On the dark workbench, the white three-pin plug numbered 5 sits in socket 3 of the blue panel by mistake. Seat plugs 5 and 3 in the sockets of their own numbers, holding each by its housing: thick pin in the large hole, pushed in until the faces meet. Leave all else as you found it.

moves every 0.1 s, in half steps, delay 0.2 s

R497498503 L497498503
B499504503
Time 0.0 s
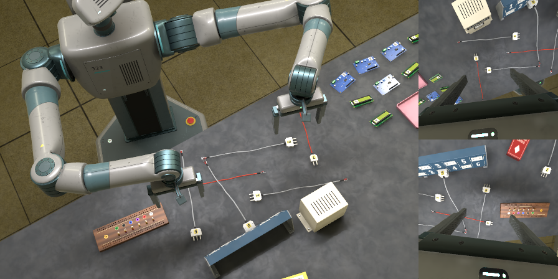C563 R444902400500600500403500478128e359846401 L538887453500600500403500478128e553841534

B497515512
B494529524
R508498507 B491542535
B488551542
B487554544
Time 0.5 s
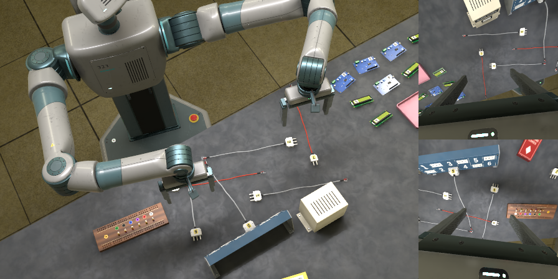C563 R456902406500600501404501473128e369846403 L548887463500600501404501473128e558841543

B488551542
B490544537
B492533528
B496518516
hold
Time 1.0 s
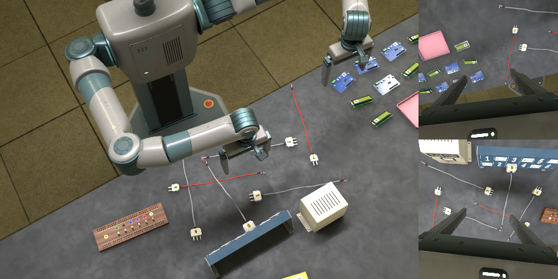C563 R499901431499600500409499459128e412846414 L581888501499600500409499459128e579841581

L493494495
hold
hold
hold
hold
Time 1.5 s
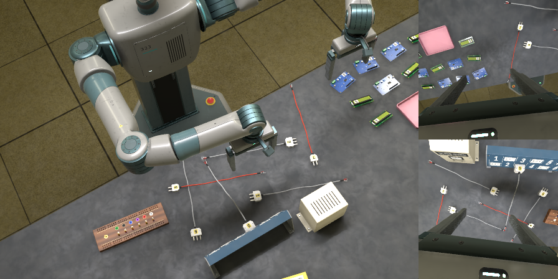C563 R502902432500600500409500458128e419846417 L583887504500600500409500458128e581840587

hold
hold
hold
hold
hold
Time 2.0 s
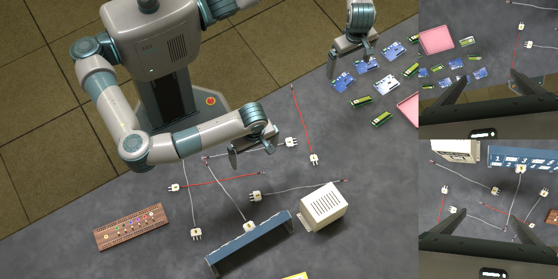C563 R502902433500600500409500458128e420846417 L583887505500600500409500458128e582841588

R494500485499500498460
R489504465497498499460
R480510432494496497460
R475516405494496497468
R472520382493494495500
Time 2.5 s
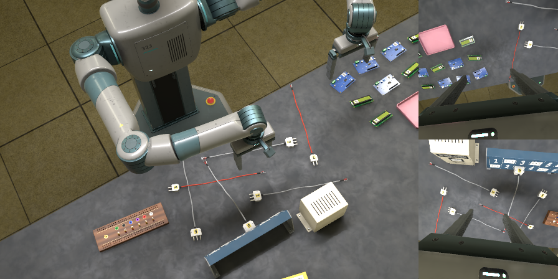C563 R502902430500600499410500457088e419846416 L584887505500600500409500458128e582841588

R471522371490494494500
R470528369488494495500
R469534372487494493500
R475550387488494495500
R480562406491494496500
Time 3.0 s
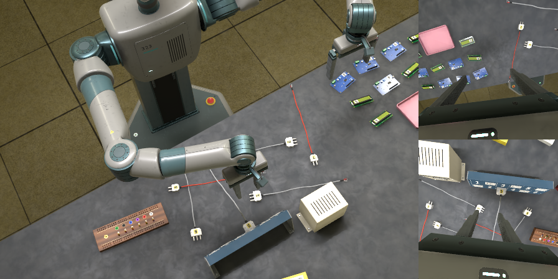C563 R496907404504600493412500453056e410849412 L583887505500600500409500458128e582841588

R490562438494496497500
R494550463495498498500
R497530486
hold
R498502501499500498500
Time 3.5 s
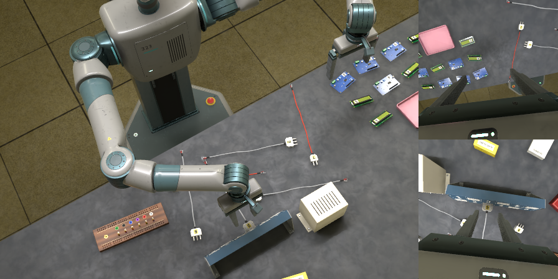C563 R494919388506599489413500451056e405856410 L584887505500600500409500458128e582841588

hold
hold
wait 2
R495496503
hold
R495496503
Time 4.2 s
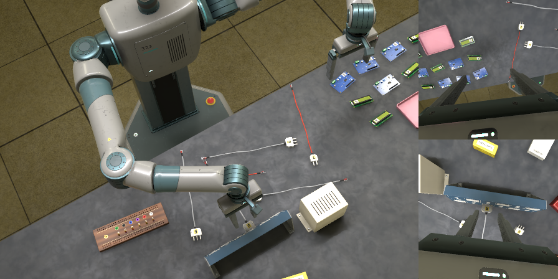C563 R494920388507599488413500451056e405857410 L583887505500600500409500458128e582841588

hold
hold
hold
R502504499500500500492
R505514497
R509528495
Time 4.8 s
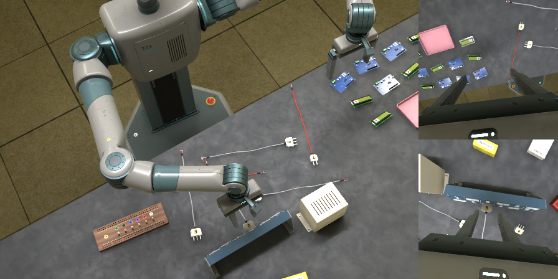C563 R493920388507599488413500451056e404857409 L584887505500600500409500458128e582841588

R511538494
R510540493
R506538495
R501530497
R499520498
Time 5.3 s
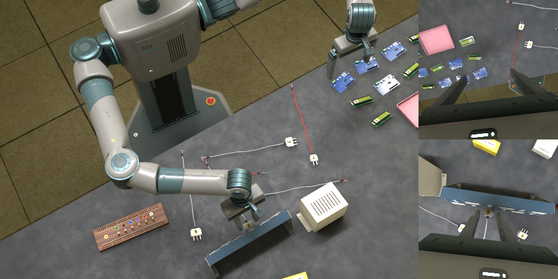C563 R496927386507599488413500450048e407860410 L584887505500600500409500458128e582841588

R497510499
hold
hold
R498498501500500500460
R498498501500500500460
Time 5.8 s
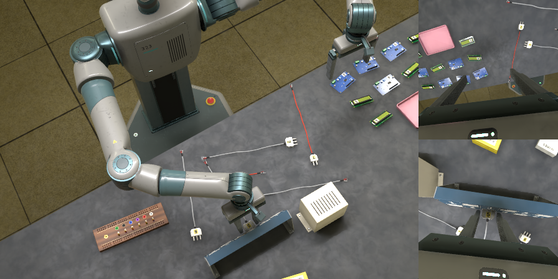C563 R496931386507599488413500450048e407863411 L583887505500600500409500458128e582841588

R498498501500500500464
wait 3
R496496502
R494496505
R492494511
R488490515
R484488522
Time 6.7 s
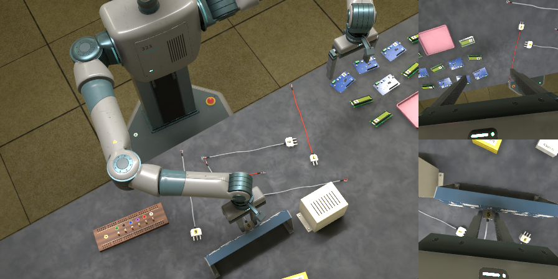C563 R496931386507599488413500451035e407863411 L584887505500600500409500458128e582841588

R481484528
R475484529
R470486520
R459490503
R445494486
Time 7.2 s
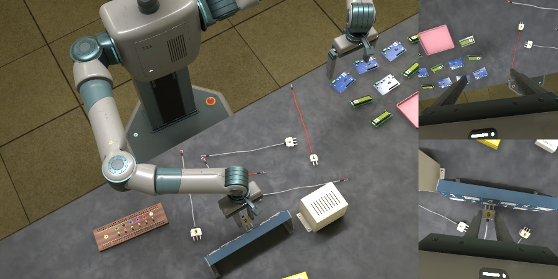C563 R493929390507599488413500450035e404862409 L583887506500600500409500458128e582841588

R431494473
R421496462
R422498459
R431500459
R453502466
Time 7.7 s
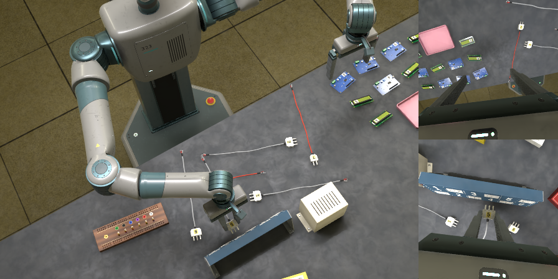C563 R481928386507599488413500450035e393861406 L583887505500600500409500458128e582841588

R472502472
R488502481
R496502488
hold
hold
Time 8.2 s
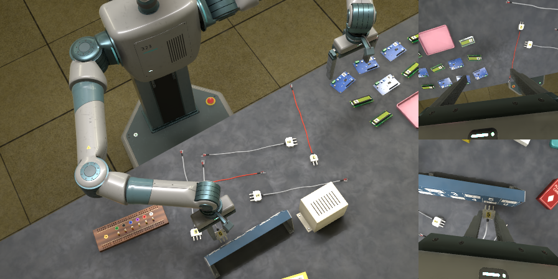C563 R473929379507599488413500450035e385862405 L584887505500600500409500458128e582841588

hold
hold
R502498499
R503500496
R504502495
R503502494
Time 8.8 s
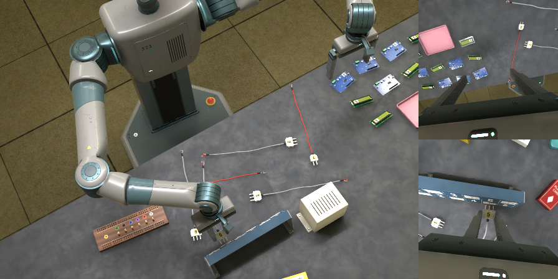C563 R473929378507599488413500451035e385862405 L583887505500600500409500458128e582841588

R503502494
R501500493
R502500495499500498500
hold
hold
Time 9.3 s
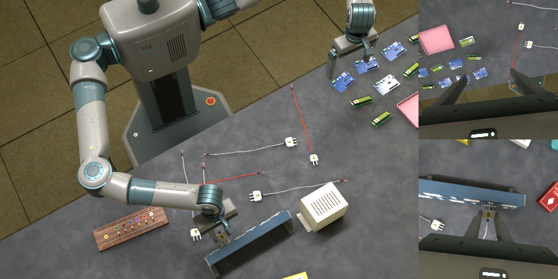C563 R474930377506599488413500451035e387863405 L583887505500600500409500458128e582841588

hold
R502500495
R504502491
R507504487
R510506484
R510506484
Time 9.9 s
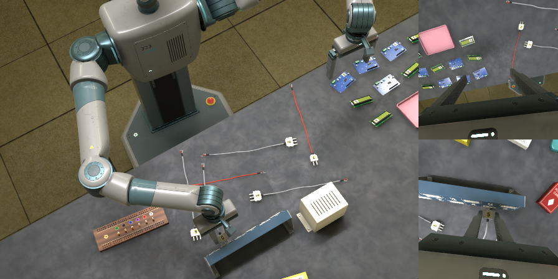C563 R475930376507599488413500451035e388863405 L583887505500600500409500458128e582841588

R510506481
R509506482496500497500
hold
R503502492
R501500497
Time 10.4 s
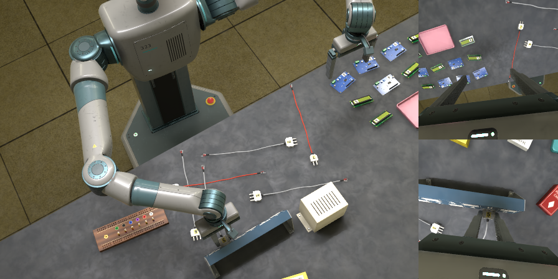C563 R476931374506599489413500451035e390863406 L583887506500600500409500458128e582841588

R498498501
R496496505
R497496506
hold
hold
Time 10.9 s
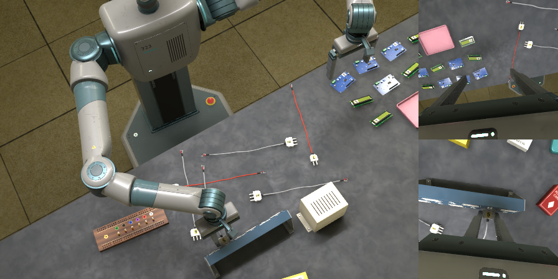C563 R476931374507599488413500451035e389863406 L584887505500600500409500458128e582841588

hold
R497496504
R499496503500500500513
hold
R498498501
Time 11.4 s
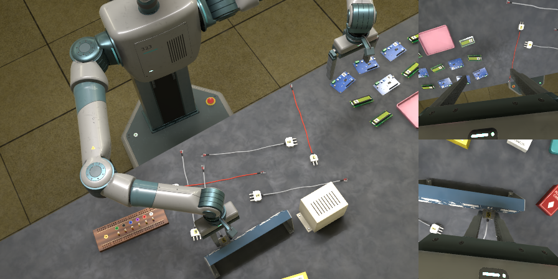C563 R476931374507599487413500451036e388863405 L584887505500600500409500458128e582841588

R497500499
hold
hold
hold
R497486504 L486502491499492503460
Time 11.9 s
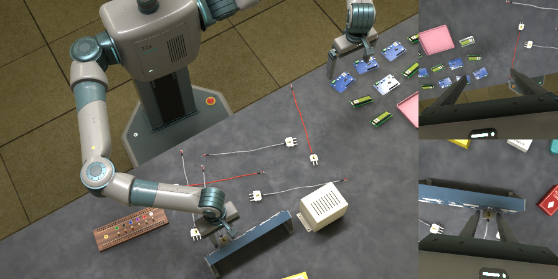C563 R476931375507599488413500451048e389863406 L583887505500600500409500458128e582841588

R496470505 L475510477499482507460
R495444507 L454524454500466513460
R491424509 L437536436501452520461
R490402512 L422544419501438524500e508480433
R490392515 L415548411503432528500e510492425
R490390515 L411552407507430530500e510500420
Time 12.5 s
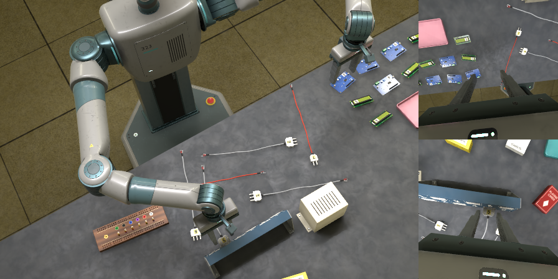C563 R476923375507599487413500451048e388859405 L577891499493600500418494443057e582838583

R491400514 L409556408508430532500
R492424511 L411562411510430533500
R493444508 L414568418514430531500
L421580431517432532500
R496486505 L429592442518434531500
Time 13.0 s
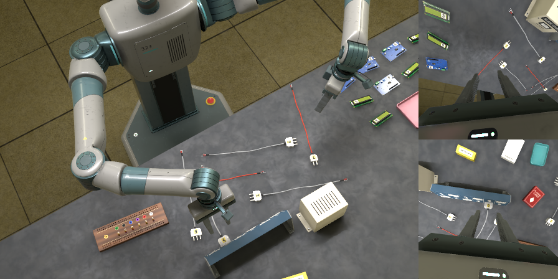C563 R474902378507599487413500451048e387848406 L559903480473596497458486410056e584837567

L443602460518442531500e508552455
R498496501 L454602472517450525500
L466584486512464519500
L477560494508478511500
L488532499503488505500
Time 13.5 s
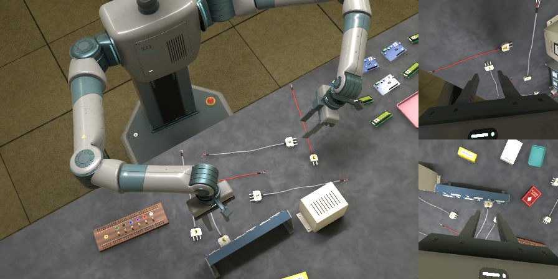C563 R474899379507599488413500451048e387845406 L546923468454589494505496400056e585844555

L494514501
hold
hold
hold
hold
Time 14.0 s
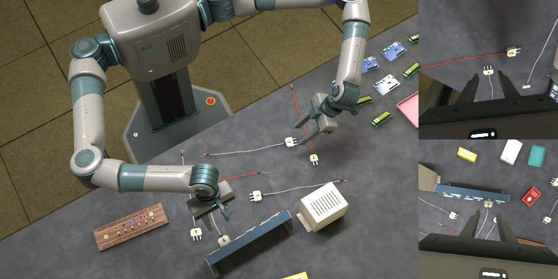C563 R474898378507599487413500451048e387845406 L543931467451587492515500401056e585848553

hold
L496496502
hold
L496494502
L496496502
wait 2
L493506499500500500492
L488516499
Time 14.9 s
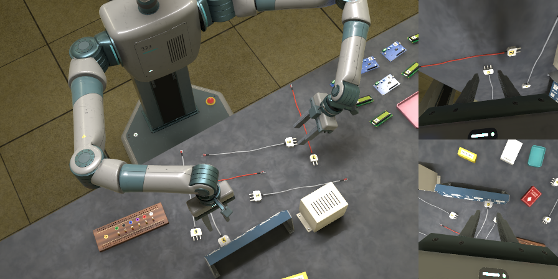C563 R474899378507599488413500451048e387845406 L543931467451587492515500401056e585848553

L478530498
L474540498500502500500
L471542497
L474538498
L479528499
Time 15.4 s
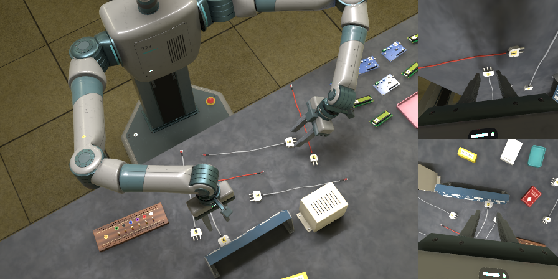C563 R474899378507599487413500451048e387845406 L540936466451587493515500401048e585849551

L486520498
L491510500
hold
hold
hold
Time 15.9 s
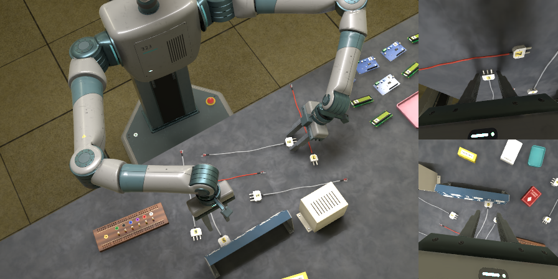C563 R474899378507599487413500451048e387845406 L536942466450587493515500401048e585852549

L498498501500500500460
L498498501500500500460
L498498501500500500465
hold
L498488501
L496472502e498488496
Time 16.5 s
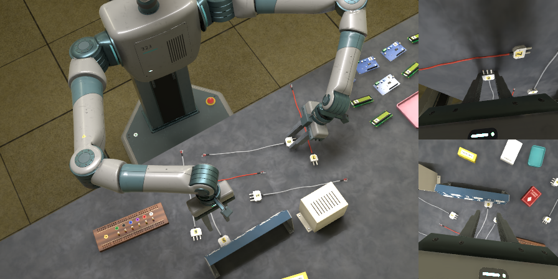C563 R474899378507599487413500451048e387845406 L536942466450587493515500401035e585852549

R493496504502498499506 L496444502496500502500e499480512
R482492505504498495500 L496412502491502505500e500472525
R466484509511496490500 L498382501482506509500
R449476511517494484500 L497364499473512514500
R435468514523492479500 L490356498465514519500
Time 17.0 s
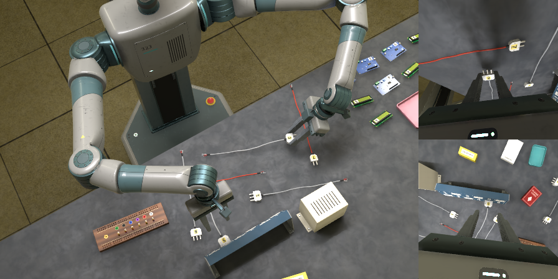C563 R472898379508599489413502450054e386845406 L536932466449586490514497401035e585849551

R425464517526490477500 L482356496459516521500
R421464517528490476500 L462364488455514521500e499500555
R419462518528490476500 L439378478452514521500
R419462518527490474500 L411400468451512519500
R419462518527490474500 L388426459451512519500
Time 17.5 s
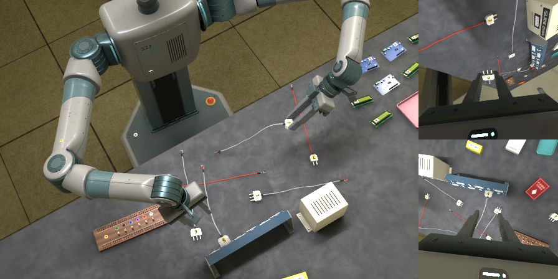C563 R459891382523597507419523447054e367849405 L533903464437573474506471404035e586848566

R419464518527488474500 L374448453450510517500
R419462518527490474500 L368464450450508517500e504514469
R419462518527490474500 L365472449449504515500
R420460519527490474500 L363474450448504514500
R420462519525490475500 L363476450447502512500
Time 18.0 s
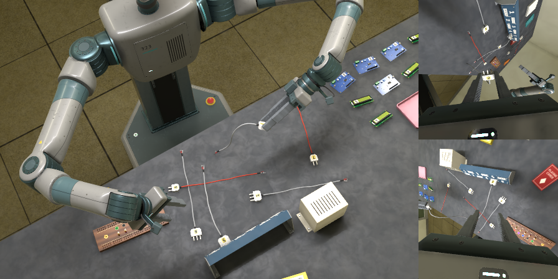C563 R442884385540587527430548448054e348854407 L509889455427552456505440420035e586849566

R422462518525490474500 L363476450447500512500
R419464518525490474500 L365478449449498511500
R419462518526490473500e447518519 L363476450448496509500
R420462519526490473500 L364476452448496509500e468490352
R421462521526490473500 L365476453450494508500e456484338
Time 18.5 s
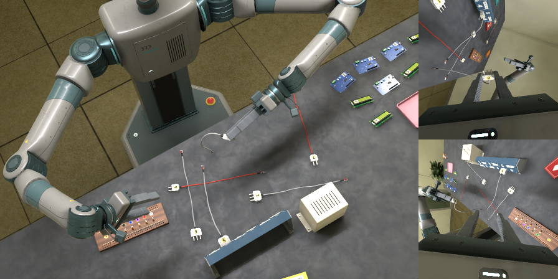C563 R425876389553571546445570455054e333860411 L480884443423527442510415448035e586853550

R427464529526492473500 L367478452449492506500e440498326
R436466538526492473500 L368478452451490505500
R454476551525492474500 L368478452451488505500
R479486563525490474500 L370478451451486505500
R508498571523492475500 L376478450454484506500
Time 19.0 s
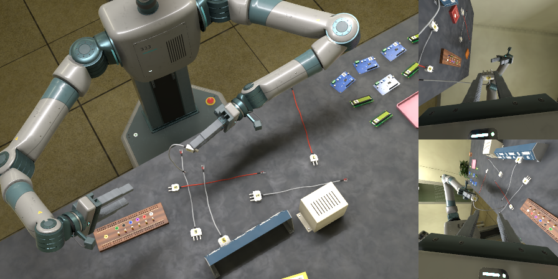C563 R409868394562549561464587467054e320865417 L452879432425499433516403483035e576851516

R530508570520494478500 L384476448457484504500e380556357
R539512561514496484500e489528510 L404478451466486504500e392546389
R533510546509498491500e497524506 L428480461474490502500e417530419
R523506531504498495500e501514502 L455486474
R514502518 L480492488494496501500
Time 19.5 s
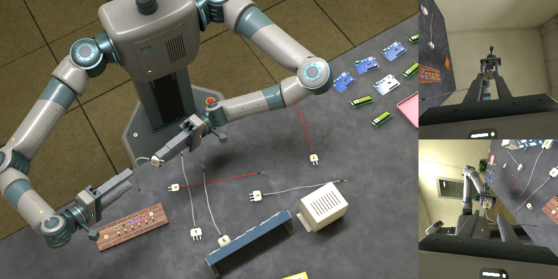C563 R411869407566529570480596479054e313873421 L427875421433476430519403515035e553861484

hold
hold
hold
hold
hold
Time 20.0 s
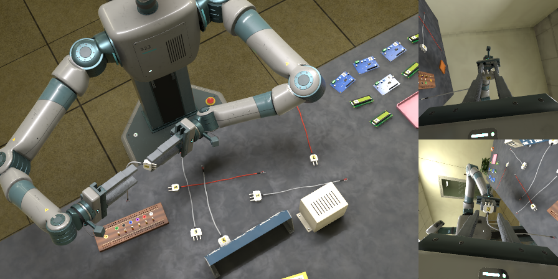C563 R414870410565528570481596480054e313874422 L423874418435473429519404520035e546863478

hold
R504498503 L503498505
R506498503 L505498504
hold
hold
